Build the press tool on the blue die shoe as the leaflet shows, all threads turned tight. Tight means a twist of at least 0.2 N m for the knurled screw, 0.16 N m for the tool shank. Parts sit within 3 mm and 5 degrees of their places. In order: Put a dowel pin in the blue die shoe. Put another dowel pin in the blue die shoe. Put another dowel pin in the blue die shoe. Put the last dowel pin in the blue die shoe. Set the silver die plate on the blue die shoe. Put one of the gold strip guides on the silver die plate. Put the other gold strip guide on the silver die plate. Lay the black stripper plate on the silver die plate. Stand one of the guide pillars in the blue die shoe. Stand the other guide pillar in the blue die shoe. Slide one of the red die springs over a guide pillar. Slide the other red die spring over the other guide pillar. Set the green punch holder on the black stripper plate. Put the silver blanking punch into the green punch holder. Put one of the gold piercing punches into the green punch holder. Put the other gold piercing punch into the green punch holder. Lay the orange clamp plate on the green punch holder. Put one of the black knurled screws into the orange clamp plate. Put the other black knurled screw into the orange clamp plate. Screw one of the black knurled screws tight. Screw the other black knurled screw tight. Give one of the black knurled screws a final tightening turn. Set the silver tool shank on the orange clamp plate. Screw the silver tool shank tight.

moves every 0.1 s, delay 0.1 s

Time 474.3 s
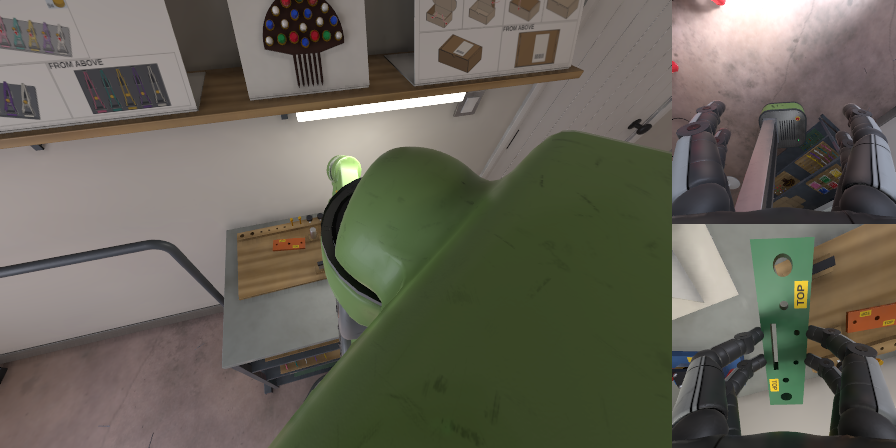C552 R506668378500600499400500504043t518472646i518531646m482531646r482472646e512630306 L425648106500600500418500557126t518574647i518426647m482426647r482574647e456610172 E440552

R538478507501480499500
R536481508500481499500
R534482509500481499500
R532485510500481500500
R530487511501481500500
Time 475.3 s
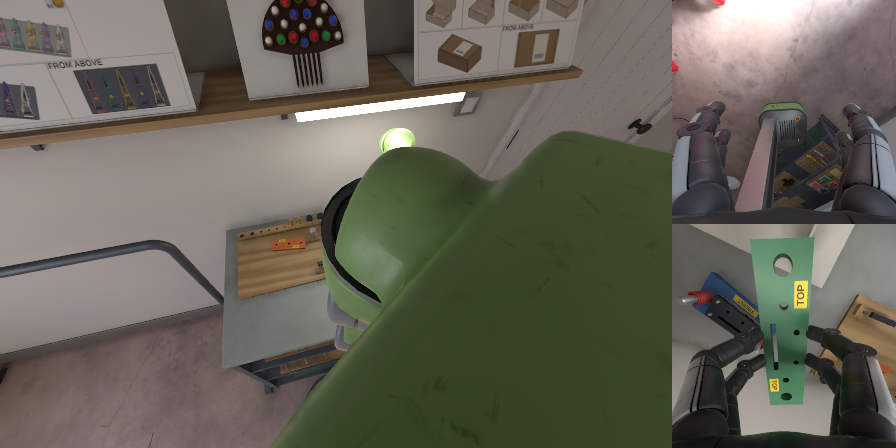C552 R541656390500600499423499437043t518472646i518531646m482531646r482472646e523614319 L425648106500600500418500557126t518574647i518426647m482426647r482574647e455610172 E440552

R520498515501481500500
R519500515501481500500
R518501516502481500500
R517502517502481499500
R517504517501481499500e510484516 Le500501501
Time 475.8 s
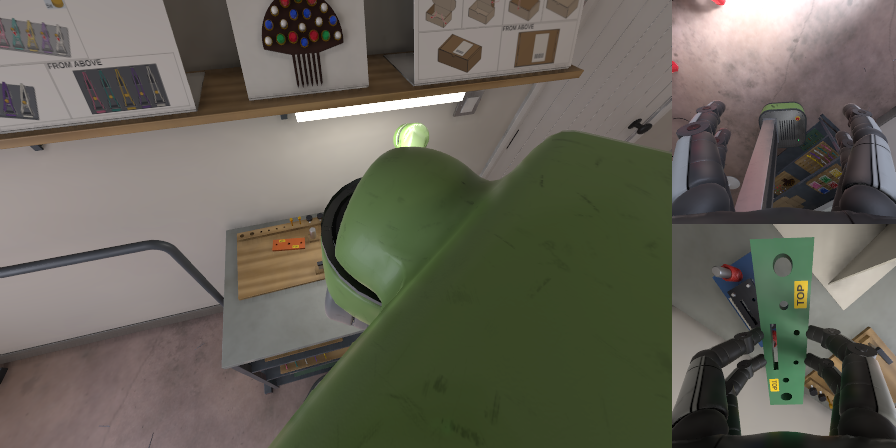C552 R552658399500600499450499413043t518472646i518531646m482531646r482472646e529610327 L425648106500600500418500557126t518574647i518426647m482426647r482574647e455610171 E440552

R517509517501481500500e510485516
R517514516501481500500e511489516
R515522513501484500500
R511524511502488499500
R506519505502493499500
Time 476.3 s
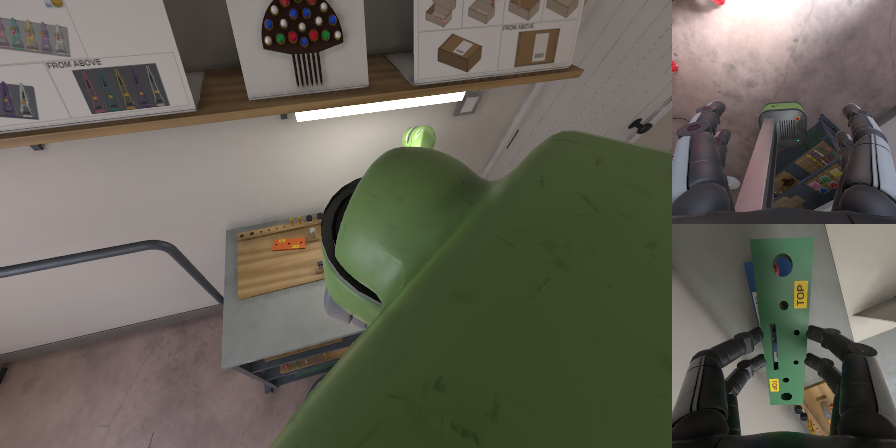C552 R561667409500600499482499402043t518471646i518531646m482531646r482472646e535604336 L425648106500600500418500557126t518574647i518426647m482426647r482574647e455610171 E440552

R502509501
R499501499501500500500
R499498498
hold
hold
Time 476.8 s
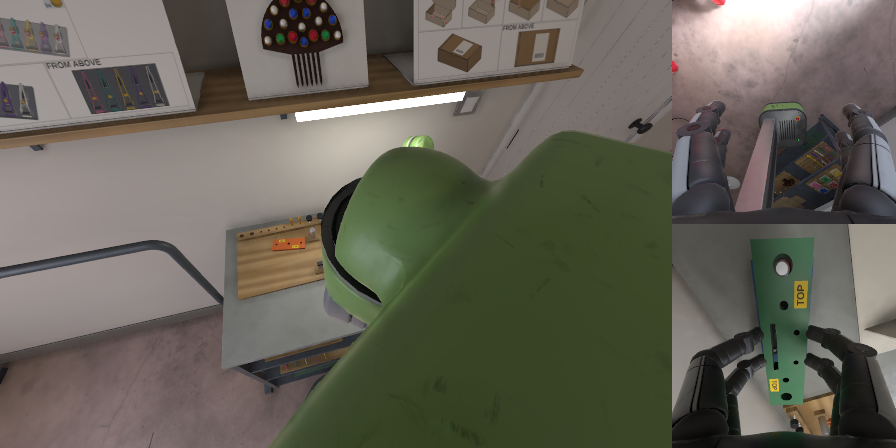C552 R562674410500600500489500401043t518472646i518531646m482531646r482472646e536605338 L425648106500600500418500557126t518574647i518426647m482426647r482574647e455610171 E440552

hold
hold
hold
R499495498
hold
hold
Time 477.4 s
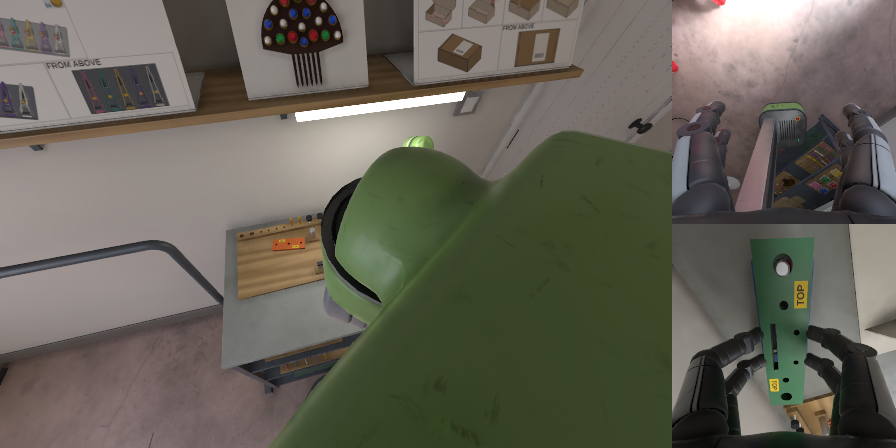C552 R562675410500600500488500401043t518472646i518531646m482531646r482472646e536605338 L425648106500600500418500557126t518574647i518426647m482426647r482574647e455610171 E440552

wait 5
R500496499
R500498499
R500498499
R500499498
R500498498
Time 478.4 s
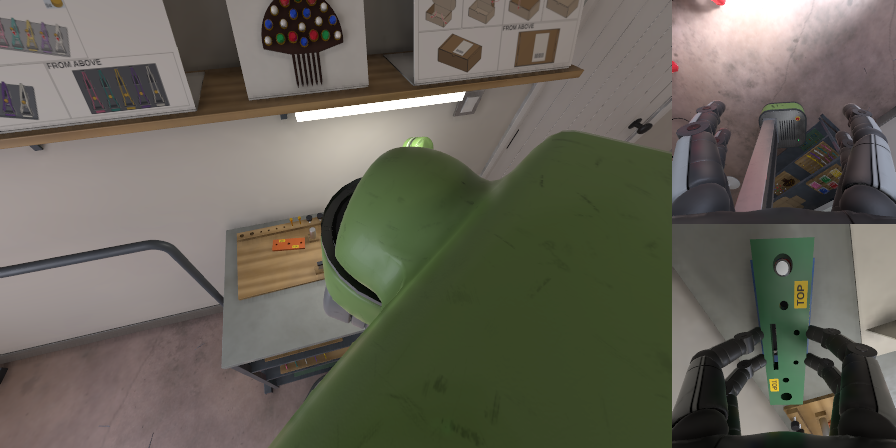C552 R562676411500600500488500401043t518472646i518531646m482531646r482472646e536605338 L425648106500600500418500557126t518574647i518426647m482426647r482574647e455610171 E440552

R499499498
R499499499
R499500499
R500501498
R500501498
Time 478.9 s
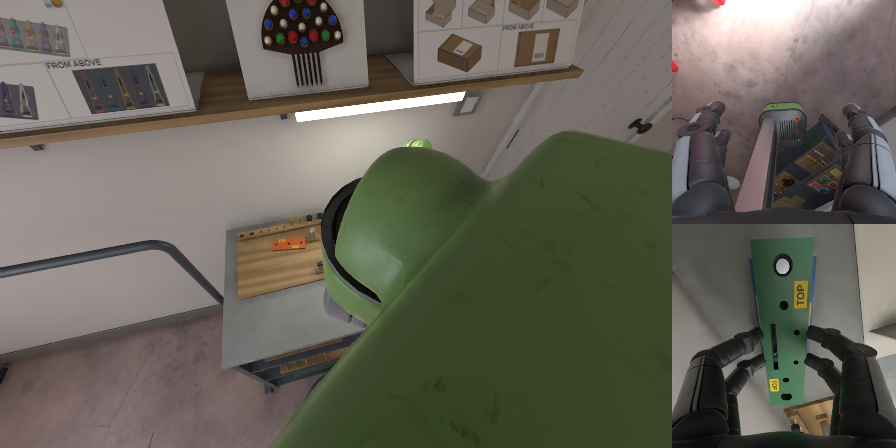C552 R562678411500600500488500401043t518472646i518531646m482531646r482472646e536606338 L425648106500600500418500557126t518574647i518426647m482426647r482574647e455610171 E440552

R500501498
R500500498
R500500498
R500500499
R500500499
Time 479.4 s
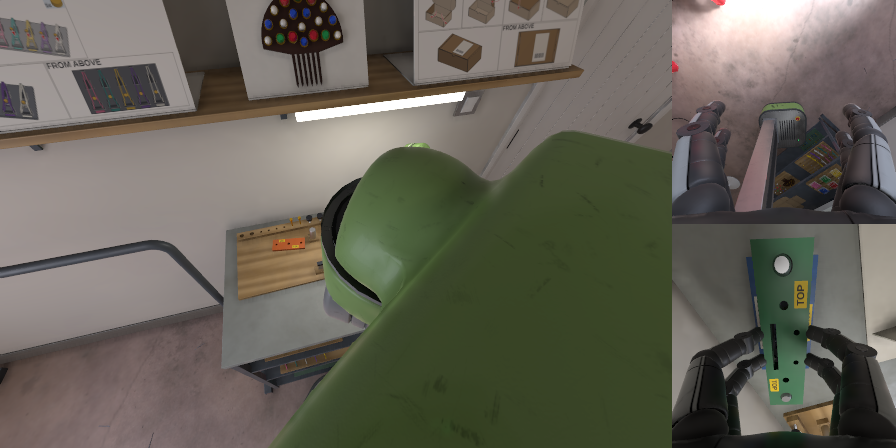C552 R562681411500600500488500401043t518472646i518531646m482531646r482472646e536607339 L425648106500600500418500557126t518574647i518426647m482426647r482574647e455610171 E440552

R500501498
R500501498
R500499498
hold
R499496498
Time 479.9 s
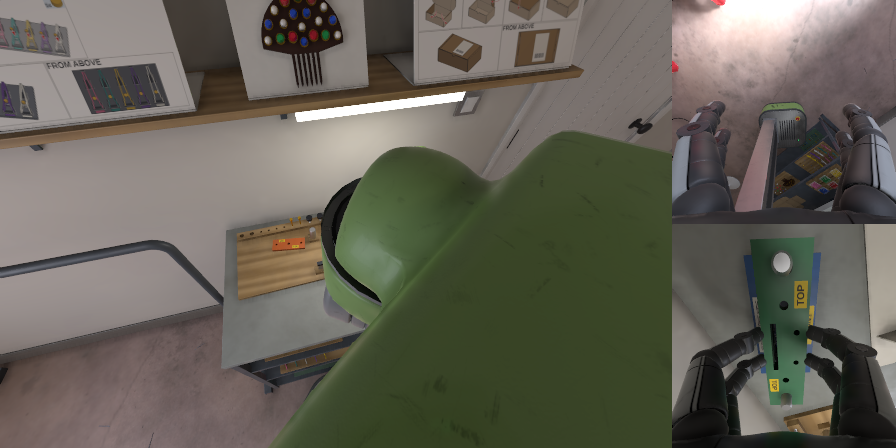C552 R562684411500600500488500401043t518472646i518531646m482531646r482472646e536607339 L425648106500600500418500557126t518574647i518426647m482426647r482574647e455610171 E440552

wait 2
R500499499t500513497i500479495m500479495r500521494
Rt500501500i500499500m500499500r500501500
Rt500499500i500501500m500501500r500499500
Rt500498500i500501500m500501500r500499500
Ri500501500m500501500r500499500
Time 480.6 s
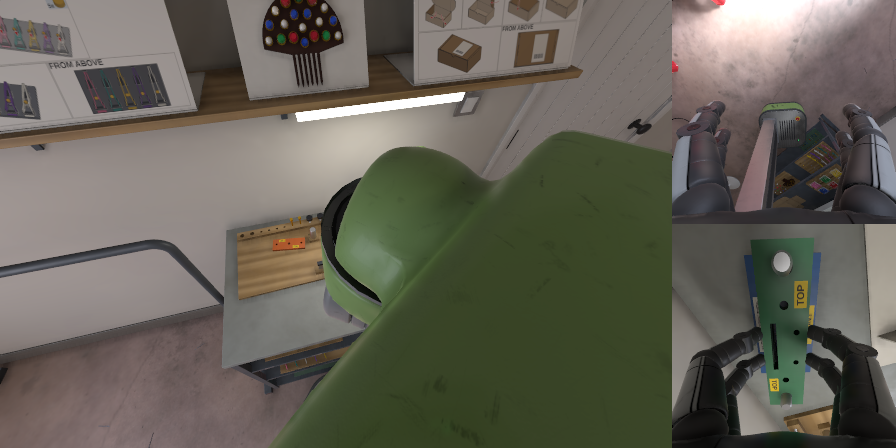C552 R563684411500600500488500401047t518470646i518533647m482533646r482470646e536607340 L425648106500600500418500557126t518574647i518426647m482426647r482574647e455610172 E440552

Rt500498500i500502500m500502500r500498500
Rt500495500i500505500m500505500r500493500
Rt500495500i500505500m500505500
Rt500496500i500503500m500503500r500495500
hold
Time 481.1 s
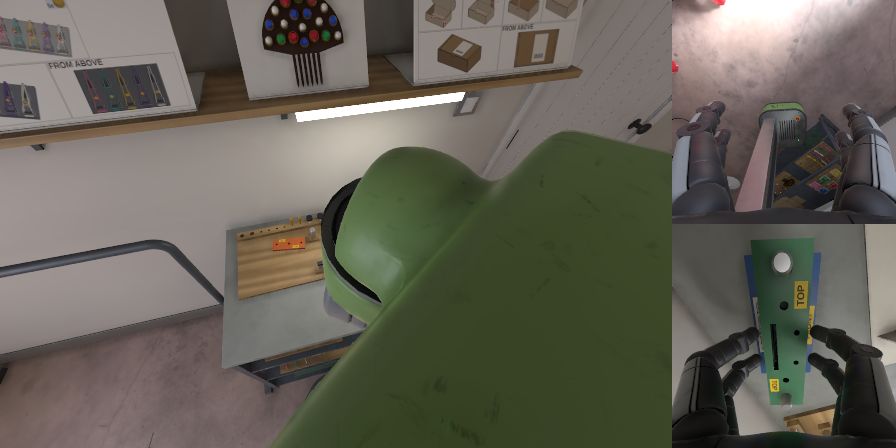C552 R563684411500600500488500401057t518464646i518538647m482538646r482464646e536607340 L425648106500600500418500557126t518574647i518426647m482426647r482574647e455610172 E440552

R500497498t500498501i500499500m500499500
R500492498
R500489499
R499488499
R499490499
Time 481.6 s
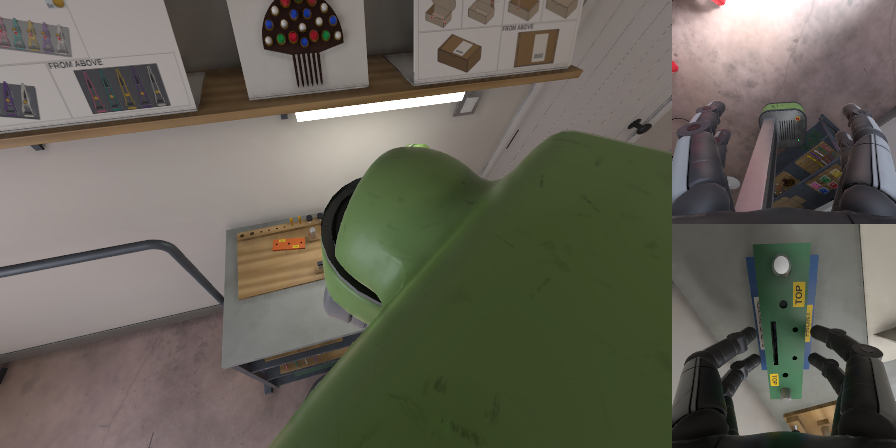C552 R563681411500600500488500401059t518462647i518537647m482538646r482463646e536607339 L425648106500600500418500557126t518574647i518426647m482426647r482574647e455610172 E440552

hold
hold
hold
hold
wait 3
R497490493500501500500t500506500i500494500m500494500r500505500
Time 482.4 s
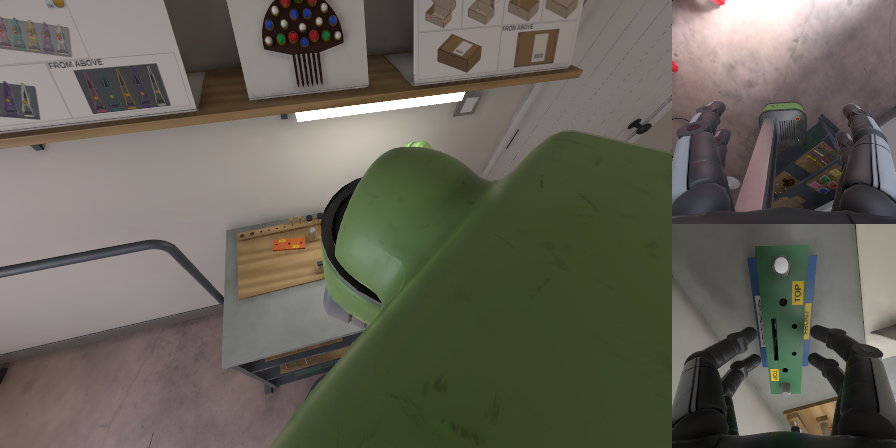C552 R562679411500600500488500401059t518462647i518537647m482537646r482463646e536606339 L425648106500600500418500557126t518574647i518426647m482426647r482574647e455610172 E440552

R493480487500503500500t500511500i500489500m500489500r500511500
R488471478500507500500t500512500i500488500m500488500r500512500
R484465471500510500500t500513500i500488500m500488500r500512500
R480463465499510500500t500502500i500498500m500498500r500501500
R477465464499509501500t500509497i500488497m500488497r500511497
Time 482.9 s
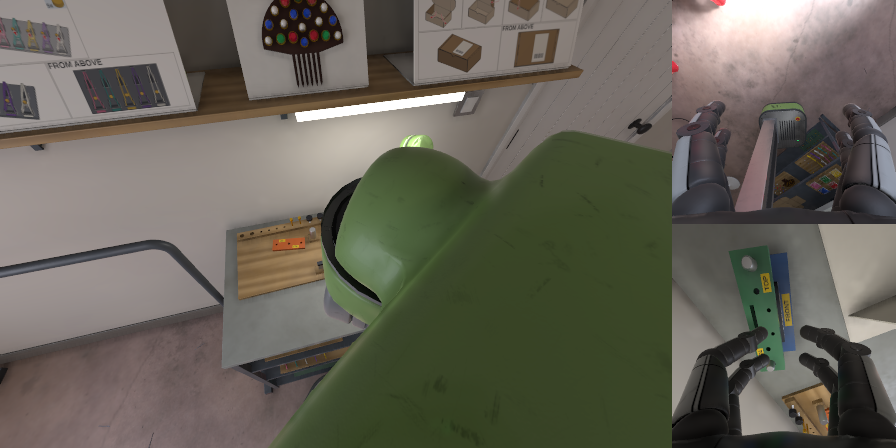C552 R557666401501600501478501403032t518477647i518524647m482525647r482475646e532610330 L425648106500600500418500557126t518574647i518426647m482426647r482574647e455610172 E440552

R470474465499506501500t500503500i500498500m500498500r500502500
R462484467t500504500i500496500m500496500r500504500
R456496470498496501500t501500500i500498500m500499500r500501500
R453507475498491501500t500511496i500483494m500483494r500517495
R451516480498487500500t500501500i500499500m500499500r500501500
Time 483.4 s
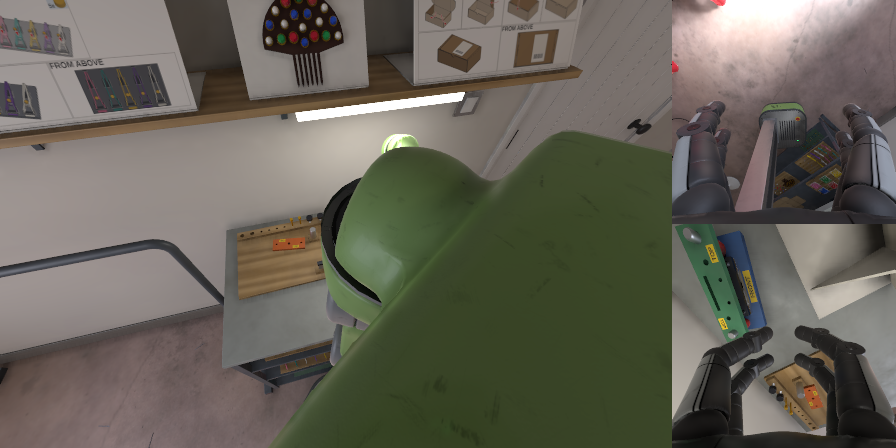C551 R539657384500600502475502403022t518481646i518519646m482519646r482480646e522613313 L425648106500600500418500557126t518574647i518426647m482426647r482574647e455610172 E440552

R451521483498486500500t500503499i500496499m500496499r500504499
R453524484499485501500t500494502i500508503m500508503r500493503
R454525483499485501500i500505502m500505502
R456524480500485501500
R457524477500485501500t500499501
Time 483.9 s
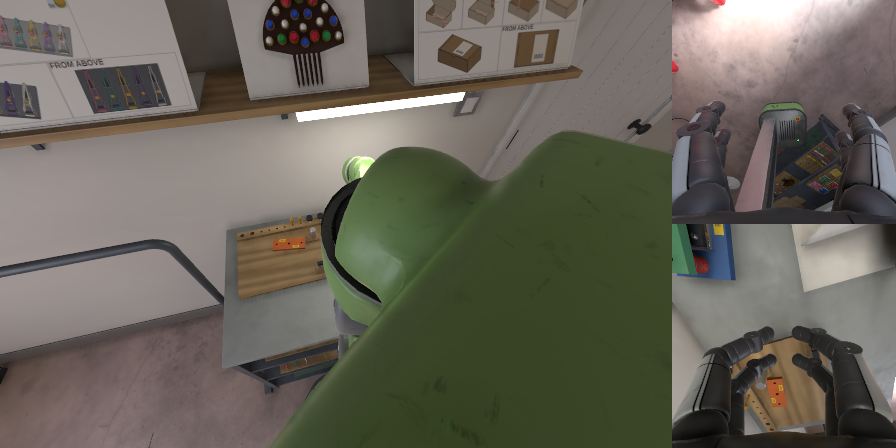C551 R513669375501600500501500400020t518481646i518518646m482518646r482482646e514621301 L425648106500600500418500557126t518574647i518426647m482426647r482574647e456610172 E440552

R460523473500487501500
R463522470500488501500
R469521471500490501500e499507475
R476519476500492501500e501504480
R486514484500495501500
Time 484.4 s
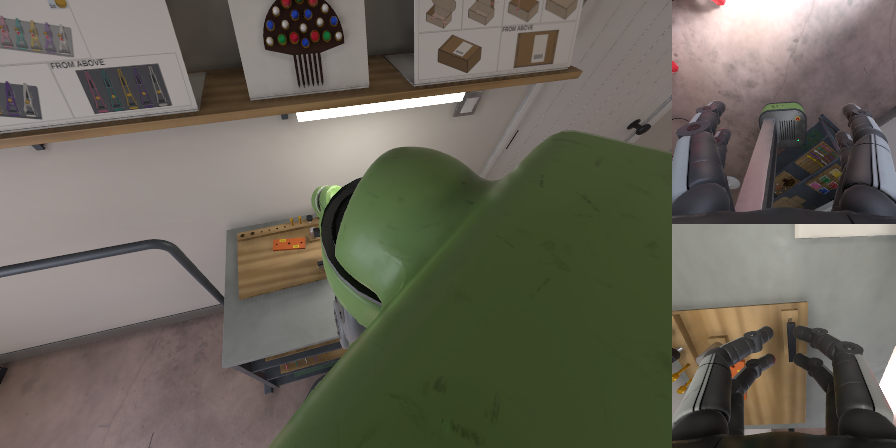C551 R494681361501600501523500403022t518481647i518519646m482519646r482481646e511627287 L425649107500600500418500557126t518574647i518426647m482426647r482574647e456610173 E440552

R494509492
R498504498
R500502500
hold
hold
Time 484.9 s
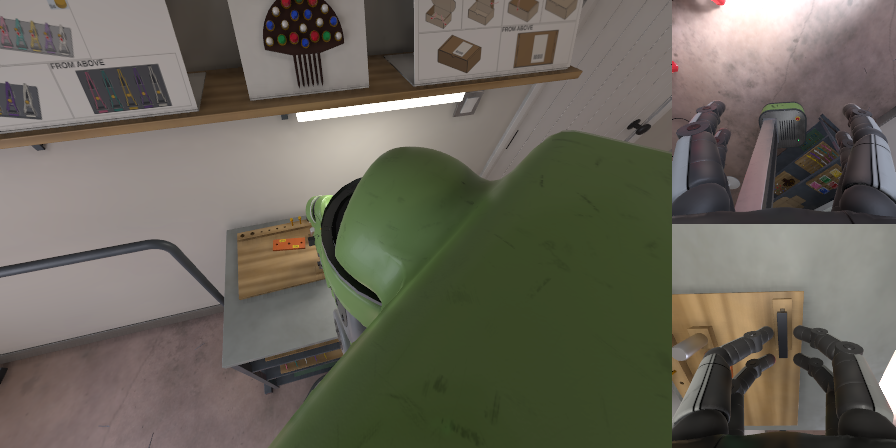C551 R491685357500600501526501404022t518481647i518519646m482519646r482481646e512628283 L425649106500600500418500557126t518574647i518426647m482426647r482574647e456610172 E440552

R500500500
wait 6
R501500501
hold
hold
hold
R501506501499500500500
R502512502
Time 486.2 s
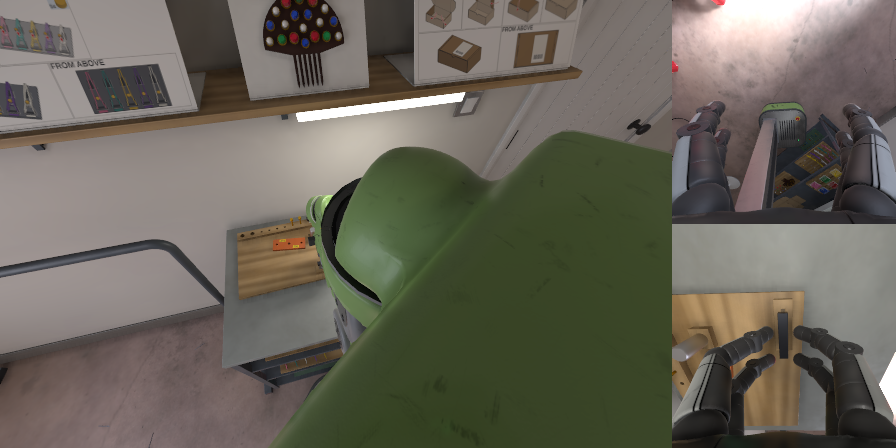C551 R491685358500600500526500404022t518481647i518519646m482519646r482481646e512628284 L425649106500600500418500557126t518574647i518426647m482426647r482574647e456610173 E440552

R501514501
R501513500
R500508500
hold
hold
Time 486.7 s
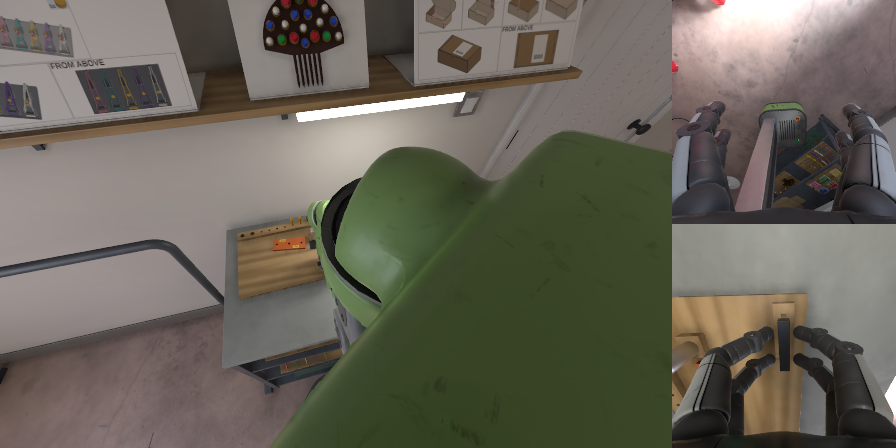C551 R491691358500600499526500404022t518481647i518519646m482519646r482481646e512630284 L425649106500600500418500557126t518574647i518426647m482426647r482574647e456610172 E440552

Rt500503500i500498500m500498500r500502500
R501500500t500505500i500495500m500495500r500505500
Rt500505500
Rt500505500i500495500m500495500r500505500
Rt500505500i500495500m500495500r500505500
Rt500505500i500495500m500495500r500505500
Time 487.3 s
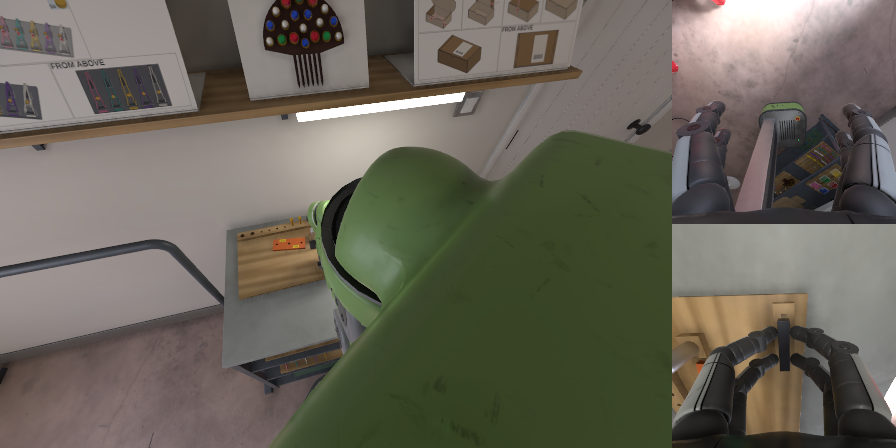C551 R491691358500600500526500404012t518486647i518514647m482514646r482486646e512630284 L425649106500600500418500557126t518574647i518426647m482426647r482574647e456610173 E440552

Rt500502499i500498499m500499499r500501499
Rt500508496i500489495m500489495r500510495
Rt500514493i500479490m500480490r500519490
Rt500519491i500473486m500474487r500525487
Rt500518491
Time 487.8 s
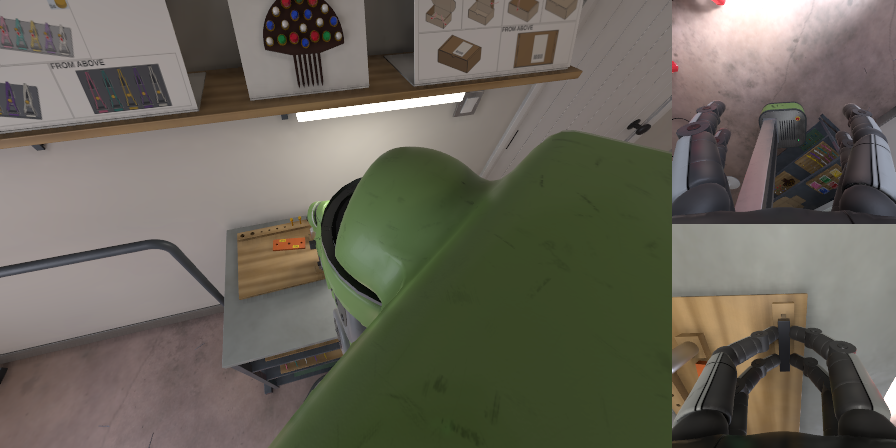C551 R491691358500600500526500404008t518489646i518512646m482512646r482488646e512630284 L425649106500600500418500557126t518574647i518426647m482426647r482574647e456610172 E440552

R500498500i500475487
R500496500
R501491500
R501488500
R501487500
